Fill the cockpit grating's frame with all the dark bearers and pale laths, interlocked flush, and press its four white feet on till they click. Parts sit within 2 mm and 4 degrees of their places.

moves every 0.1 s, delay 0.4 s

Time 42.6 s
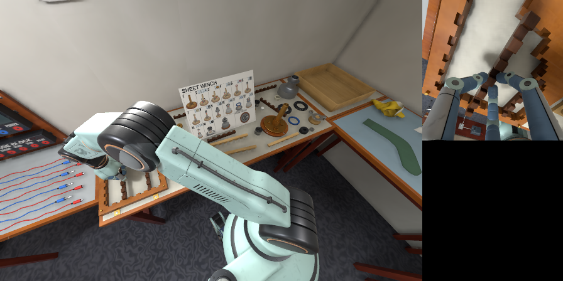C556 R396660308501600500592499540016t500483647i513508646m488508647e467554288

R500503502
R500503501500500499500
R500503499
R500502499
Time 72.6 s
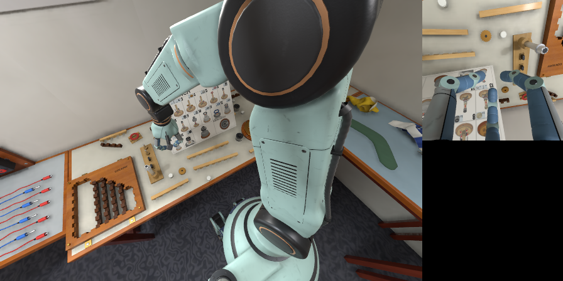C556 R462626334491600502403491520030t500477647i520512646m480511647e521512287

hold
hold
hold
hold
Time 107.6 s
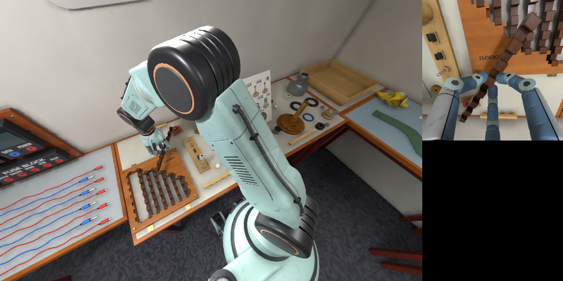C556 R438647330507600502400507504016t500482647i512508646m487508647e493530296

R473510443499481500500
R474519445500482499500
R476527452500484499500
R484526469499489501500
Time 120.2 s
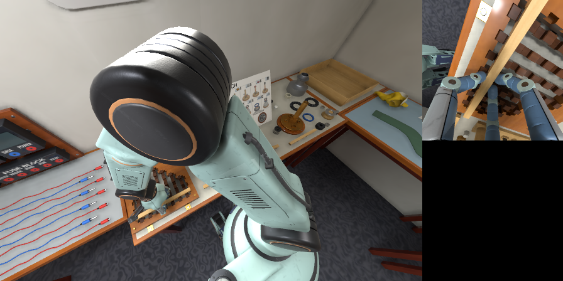C556 R448662280504600499455502589016t500479647i510507646m487508647e490525279

hold
R500500500500499500500
R500500500500498500500
R500501500
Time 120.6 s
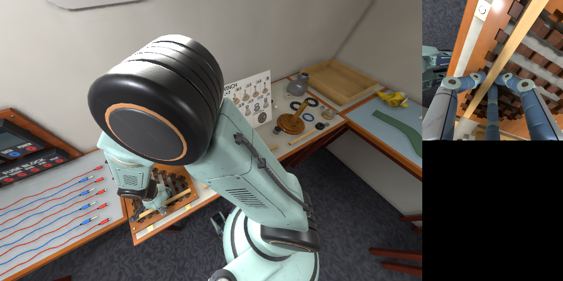C556 R448664280504600498455503589016t500479647i509507646m487508647e489526279

R500502500500500500500t500502499
Rt500501500i500499500m500499500
Rt500499500i501501500m499501500
Rt500497500i503502500m497502500
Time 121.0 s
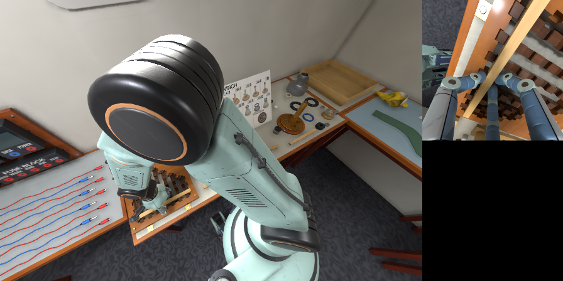C556 R448664280504600498454503589016t500479647i509507646m487508647e489526279

Rt500496500
Rt500497500i503501501
R500500500t500497500i504502501m498501500
R500494500t500497501
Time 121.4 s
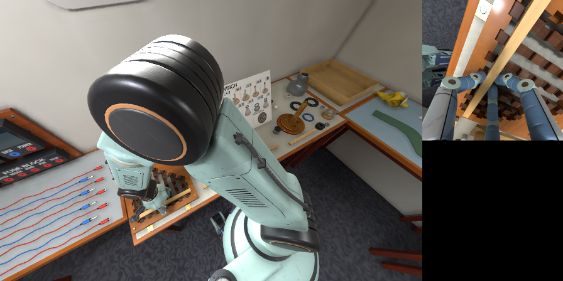C556 R448664280504600498454503589017t500478647i509507646m486508647e488526279

R501487501t500499500i504502501
R509480505t500503500i506502501m498501500
R519475511500501499500m498501500
R531471518499501499500m498501500
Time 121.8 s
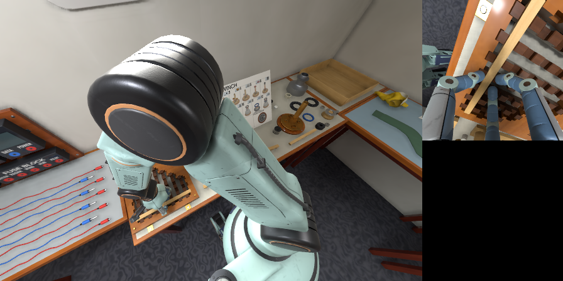C556 R448663280504600498454503589023t500475647i512508646m483510647e489525279

R540469524i502501500
R547472527498500500500
R550477529498501499500t500499500i501501500
R550481530
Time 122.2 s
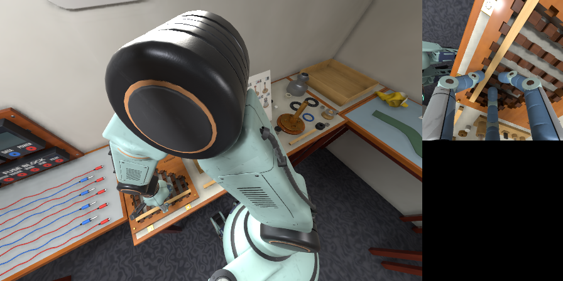C556 R454654283504600498455504589028t500477647i518511647m481511647e501518279

R550484530499500499500i501500500m499500500
R551486531498500499500
R552488532
R552491533499501498500
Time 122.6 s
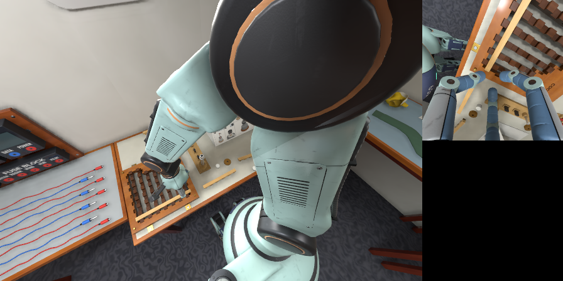C556 R474643295504600495455506589029t500477647i519512647m481511647e522510279

R551495534500502498500
R550502534501502499500
R552508535501502499500
R553512533502502499500
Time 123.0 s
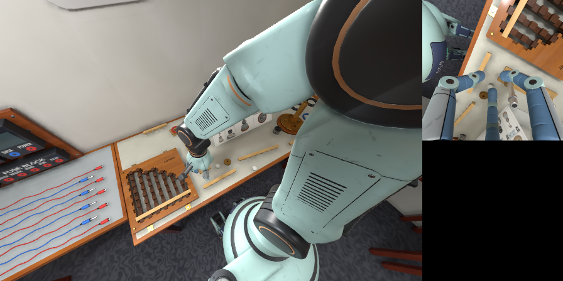C556 R497637308504600492456508589030t500476647i520511647m480511647e534507275

R552516530503502500500
R553518528503503500500
R554520527503503500500
R553521525503503500500
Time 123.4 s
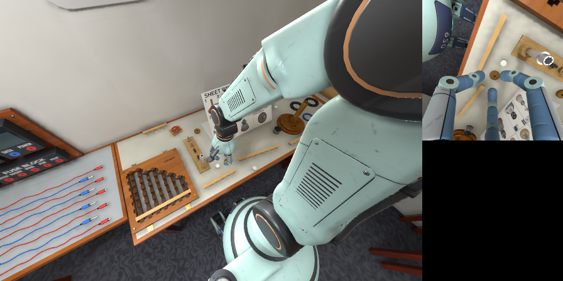C556 R519638322504600492459509591030t500476647i520511647m480511647e535507279

R554522524504503500500
R553523524503502500500
R550525522502502499500
R534523516502502499500
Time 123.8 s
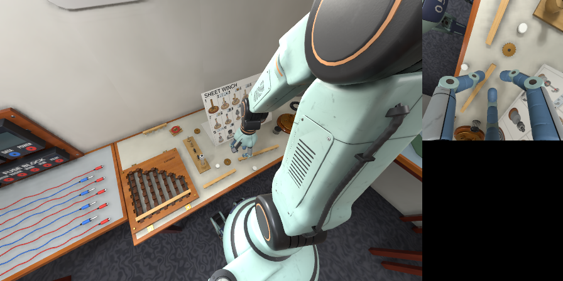C556 R541646333501600495462505593030t500476647i520511647m480511647e539511292

R517518508502501500500
R506510502502500499500
R501504500
hold
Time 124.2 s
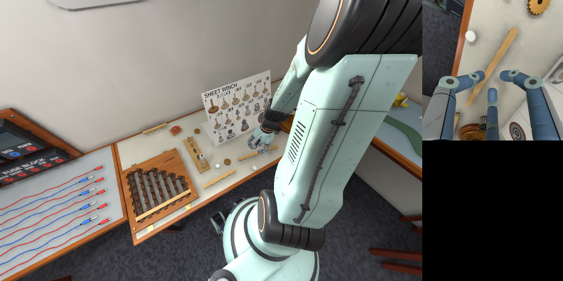C556 R562656342500600498466502594031t500476647i520511647m480511647e548518306

hold
R500509499500499501500
R499517498
R500519499500499500500
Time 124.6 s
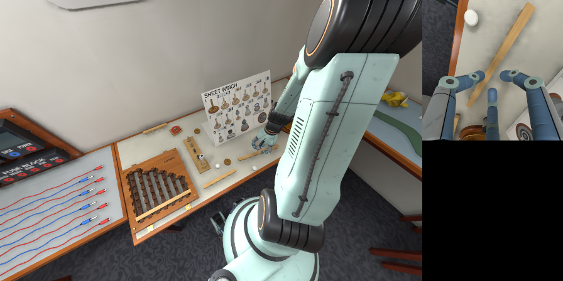C556 R565660343500600500466500594031t500476647i520511647m480511647e549519309

R500515500t500505500i495497500m505498500
R500509500
Rt500505500i495497500m505498500
Rt500501500i495497500m505497500
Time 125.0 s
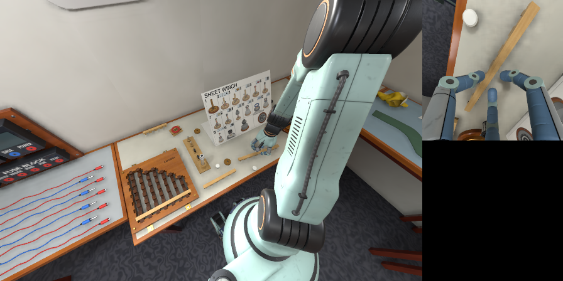C556 R565664343500600500465500594031t500476647i520511647m480511647e551522313

Ri495497500m505497500
Ri494496499m500499499
Ri494496499m499500499
Ri494496499
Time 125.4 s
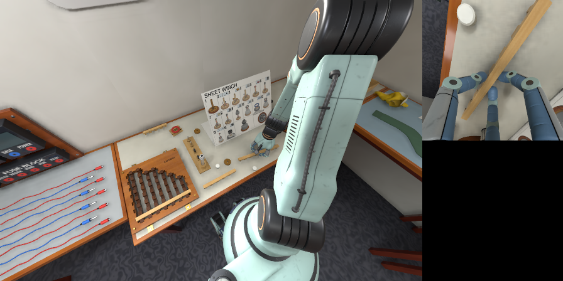C556 R565668343500600500465500593022t500481647i516509647m484510647e551524315

Ri494496499
Ri494495499
Rt500503499i497496498m502499500
Rm502499499
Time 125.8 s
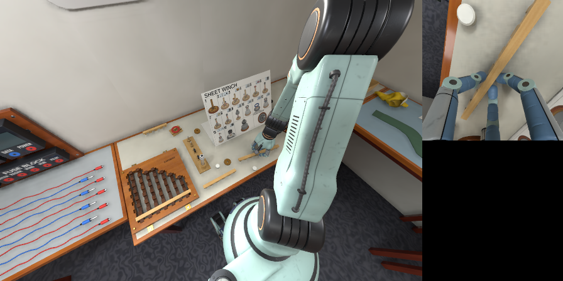C556 R565667343500600500465500594018t500479647i511508648m486509646e551524315

R500499500i499497498
R500495500
R500487500
R500473500
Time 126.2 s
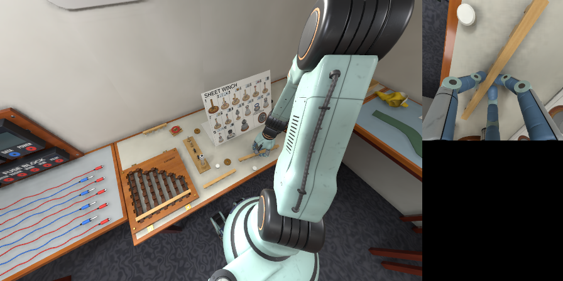C556 R565667343500600500465500594016t500479647i508507648m486508646e551524315

R499465500
R500476499
R500492500
Ri499496498m499499500
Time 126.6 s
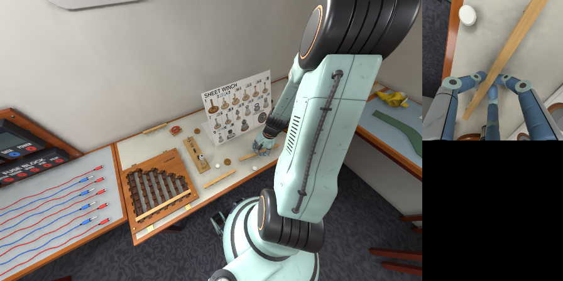C556 R565663343500600500465500594015t500479647i508507648m487508646e550520310

hold
R498499500
R486492502
R472486504500501500500
